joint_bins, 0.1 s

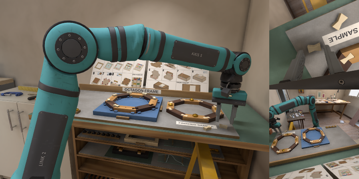R joints 45 13 88 0 80 -48, 571 -514 49, 0 0 -100, -4 100 0, 39. Base. Camera -138 -461 338, 87 42 -26, 44 -90 1

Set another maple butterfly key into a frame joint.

128 128 130 128 126 128 90 128 128 128
